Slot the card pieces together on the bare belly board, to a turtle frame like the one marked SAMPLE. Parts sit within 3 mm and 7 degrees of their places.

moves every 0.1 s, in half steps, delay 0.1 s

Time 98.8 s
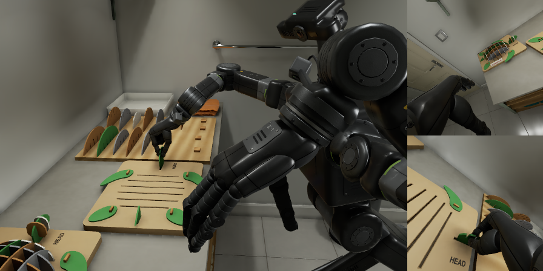C522 R461622513496600502403496522000t517538625i517553626m507544564r490543557l478541552e523569578 L511562333500600500600500510096t515512623i521394624m504394625r487393622l472396602e591565321

R501458502491498502500e514486509
R503466498484498502500e522492516
R502480499487498502500e518494511
hold
R500498500498500501500
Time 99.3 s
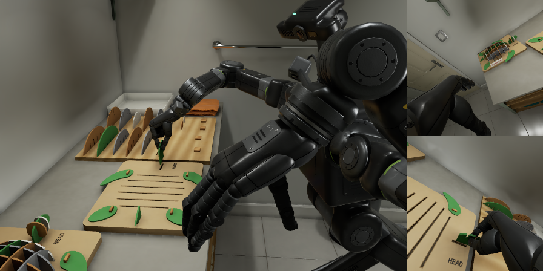C522 R461614513495600495402496521000t517538625i517553626m507544564r490543557l478541552e526567580 L511561333500600500600500510096t515512623i521394624m504394625r487393622l472396602e591565321

hold
hold
hold
hold
hold
R502504499501498502500
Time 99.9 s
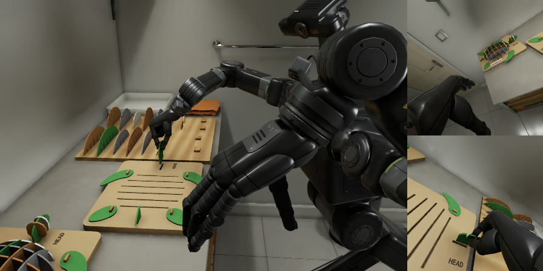C522 R461615512495600495402496521000t517538625i517553626m507544564r490543557l478541552e526567580 L511562333500600500600500510096t515512623i521394624m504394625r487393622l472396602e591565321

R500510497502496503500
R500516497t499508497i500492497
R500516500
R501514502
R501512502
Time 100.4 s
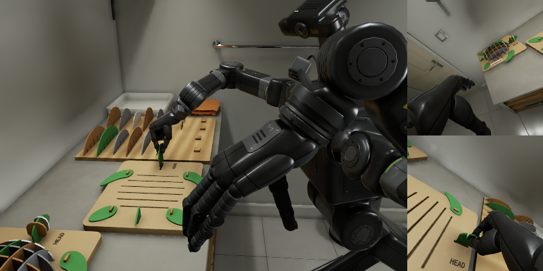C522 R461618512493600496402494519000t516539624i516553626m507544564r490543557l478541552e526568580 L511562333500600500600500510096t515512623i521394624m504394625r487393622l472396602e591565321

R501512502
R501510502
R502506499
R502504499
R502508506484500502500
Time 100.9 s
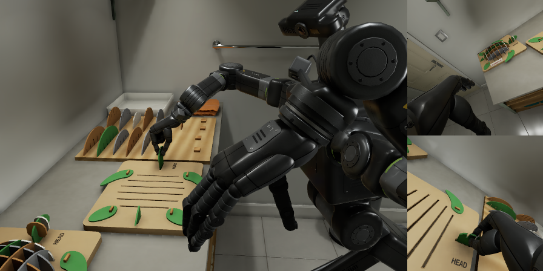C522 R461620512493600496402494519000t516539624i516553626m507544564r490543557l478541552e526570580 L511562333500600500600500510096t515512623i521394624m504394625r487393622l472396602e591565321

R503514518470500503500
R504516522470500503500
R503514518477500502500
R502508509
hold
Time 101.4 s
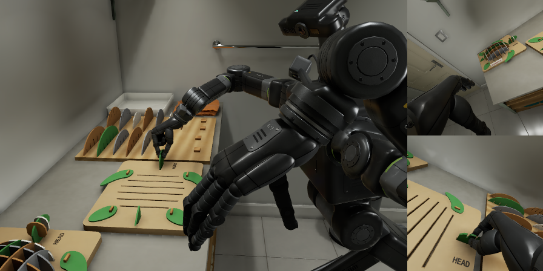C522 R462624514492597477402497520000t516539624i516553626m507544564r490543557l478541552e534573585 L511561333500600500600500510096t515512623i521394624m504394625r487393622l472396602e591565321

hold
hold
R501500502
hold
hold
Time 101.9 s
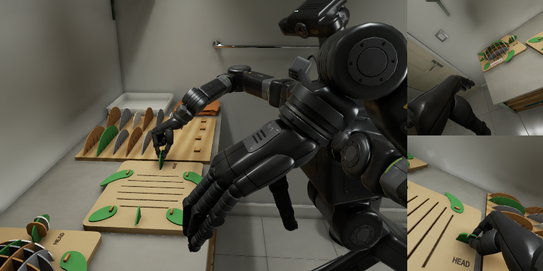C522 R462624514492597477402497520000t516539624i516553626m507544564r490543557l478541552e535573586 L511561333500600500600500510096t515512623i521394624m504394625r487393622l472396602e591565321

hold
hold
R500502500
hold
hold
Rt499507498i502491497
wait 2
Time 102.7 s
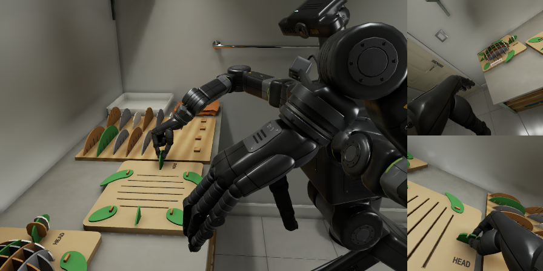C522 R462624514492597477402497520000t516539624i517553626m507544564r490543557l478541552e535573586 L511561333500600500600500510096t515512623i521394624m504394625r487393622l472396602e591565321

Rt499503499i500495498
R500502500t500500499i499500500
Rt500499500i499501500
Rt500499500i500502500
R500498503t500498500i500502499
R501492502t500497500i500503500
R500470503t500491500i499510500m500499503r500499502l500500502
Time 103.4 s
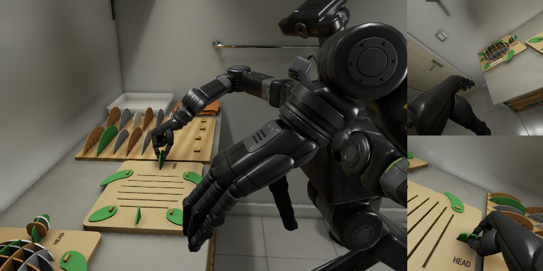C522 R462625514492597477402497520000t515537624i516555626m507544564r490543557l478541552e535573586 L511562333500600500600500510096t515512623i521394624m504394625r487393622l472396602e591565321

R503450510500502500500t500486500i499514500m500498504r500500504l501497503
R506454545502516499500t500483500i499517499m500498505r500499504l501498504
R512474581502530496500t500482500i500518499m500498504l500499502
R514492604502538493500t500488500i500512500m500500502r500500502l500500502
R514496614505540494500t500494500m500501504r500500502l501499502
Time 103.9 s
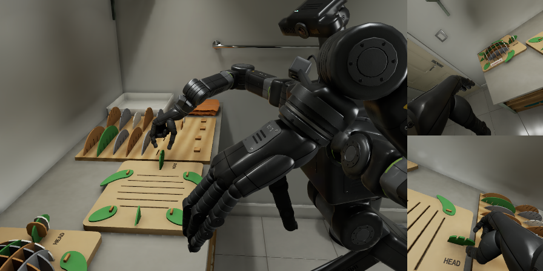C522 R462617522491597478405498530025t515518624i515574625m507542570r490541561l479539556e540572588 L511562333500600500600500510096t515512623i521394624m504394625r487393622l472396602e591565321

R514498614505540494500l501499503
R514498614505542494500r500500502l500500502
R515500611505542494500
R513500609505540494500m500501501r500500502l500501501
R513500612505540494500r500499501
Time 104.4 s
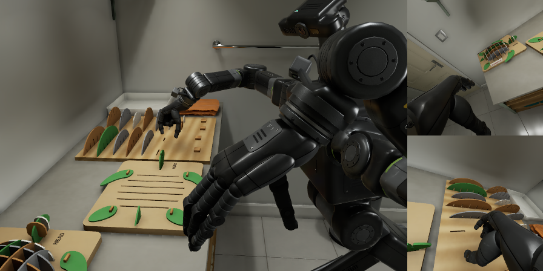C522 R466617552490598486422501563034t515512624i515581625m507543574r490542564l478539559e554573593 L511561333500600500600500510096t515512623i521394624m504394625r487393622l472396602e591565321

R513498612505542494500
R515498611505542494500r500499501
R513498609505540494500
R513500612505540494500
R512500611505540494500
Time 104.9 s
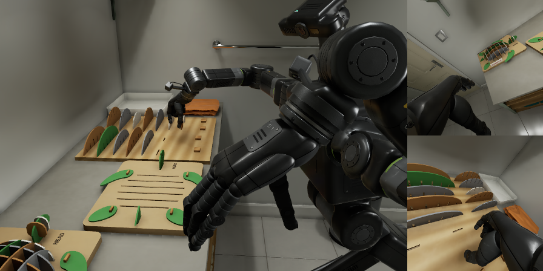C522 R469617580491599493449502586035t515512624i515581625m507544574r490540566l479539560e559573594 L511561333500600500600500510096t515512623i521394624m504394625r487393622l472396602e591565321

R513500612505542494500
R515498611505542494500
R513498609505540494500
R512498608505540494500
R512500611505540494500
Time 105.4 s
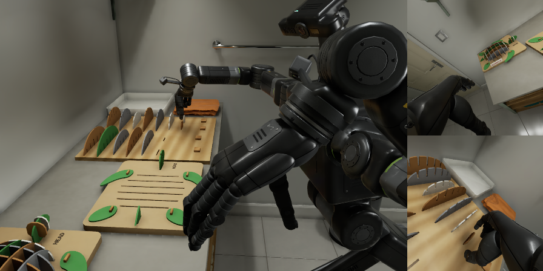C522 R472617605495600498478501598035t515512624i515581625m507544574r490540566l479539560e559574594 L511561333500600500600500510096t515512623i521394624m504394625r487393622l472396602e591565321

R511502606505538494500
R510518582505530494500
R506532552505520496500
R503528525504510499500
hold
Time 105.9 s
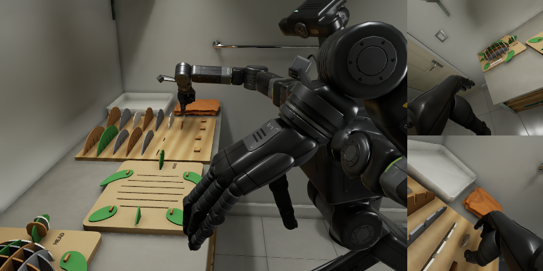C522 R475620628500600502506498600035t515512624i515581625m507544574r490540566l479539560e552574593 L511561333500600500600500510096t515512623i521394624m504394625r487393622l472396602e591565321

R500500500
R500498500500500500500
R500498500
hold
hold
hold
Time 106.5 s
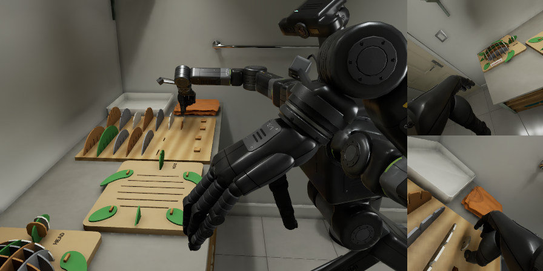C522 R475622629500600503508497600035t515512624i515581625m507544574r490540566l479539560e552574592 L511561333500600500600500510096t515512623i521394624m504394625r487393622l472396602e591565321

hold
hold
hold
hold
R500496497
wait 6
R502514499t500505500i500495500
R503532498
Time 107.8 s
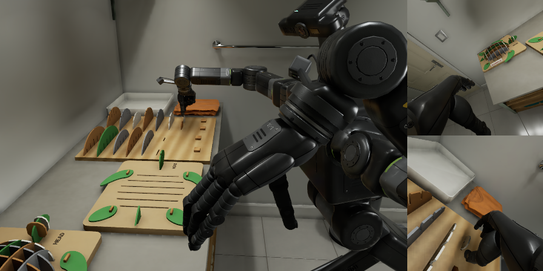C522 R475622629500600503508497600035t515512624i515580625m507544574r490540566l479539560e552574592 L511561333500600500600500510096t515512623i521394624m504394625r487393622l472396602e591565321

R503540498t500505500i500495500
R502536499t500504500i500495500
R500528500t500504500i500495500
R500518500i500495500
R502508499t500504500i500495500
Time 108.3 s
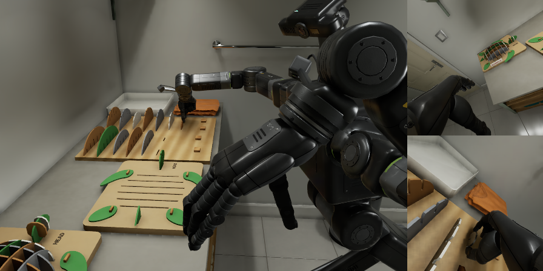C522 R475631629500600503508497600023t516520624i515571625m507544574r490540566l479539560e552576592 L511561333500600500600500510096t515512623i521394624m504394625r487393622l472396602e591565321

Rt500504500i500495500
Ri500497500
Ri500496499
Rt500506499i501492498m500500497r500500497l500500498
R500494500
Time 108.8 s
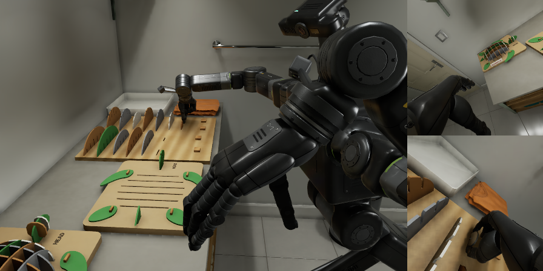C522 R476631628500600503508497600020t515521625i515569626m507544574r490540566l479539560e552576593 L511561333500600500600500510096t515512623i521394624m504394625r487393622l472396602e591565321

R500472500t500508498i501492498m500500497l501500497
R499446496m500500497r500500497
R497422475500492500500t500508499m500500497l501501498
R494416452500482500500m500500497r500500497l500500498
R492436424500470500500
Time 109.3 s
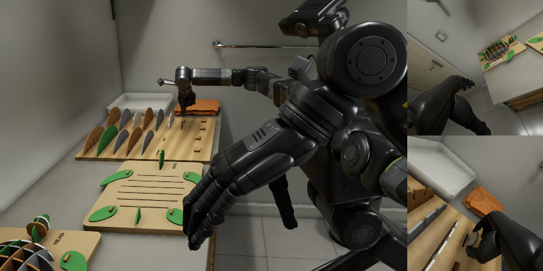C522 R475620626500600503505497600019t515521624i516568625m507544569r491540561l479540556e553575593 L511561333500600500600500510096t515512623i521394624m504394625r487393622l472396602e591565321

R488466407500462500500t501508499m500500497r499500497l500500498
R486484396500458500500
R487490395500458500500
R487492395500458500500m500500498r500501499l500501499
R487494395499458498500
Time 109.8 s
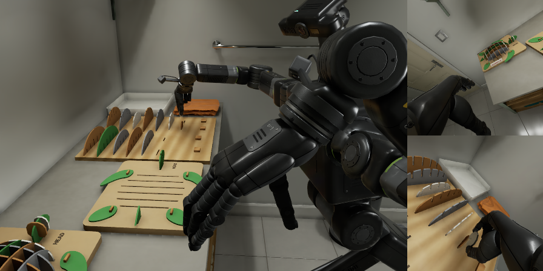C522 R472613600499600503469496595019t515521625i515568625m507544566r490540558l479540553e557574594 L511561333500600500600500510096t515512623i521394624m504394625r487393622l472396602e591565321

R487494395499458498500
R487492395497458500500r500502499
R487492395498458501500
R486492396500458500500
R486494396500458500500e471494494
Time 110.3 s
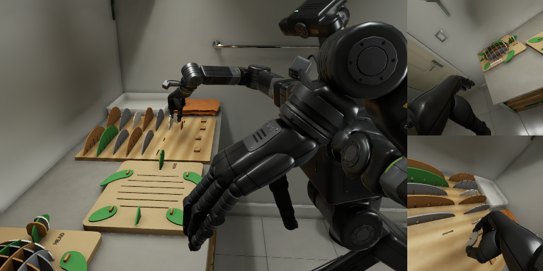C522 R469611576498600503440496580019t515521625i515568625m507544564r490542557l478541553e555574593 L511561333500600500600500510096t515512623i521394624m504394625r487393622l472396602e591565321

R486494396499458498500
R487492395497458500500
R489492397497460500500
R489492397500460500500
R487492398500458500500
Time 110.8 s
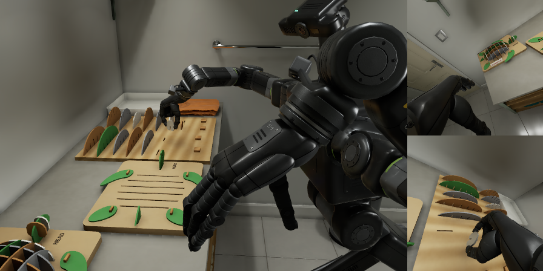C522 R466610550498600502416497555019t515521625i515568625m507544564r490543557l478541553e547573591 L511561333500600500600500510096t515512623i521394624m504394625r487393622l472396602e591565321

R486494396500458500500
R487494398498458501500e449494475
R487492398498458501500e447494472
R488494402498460501500e450496472
R491512420500468500500e459500475
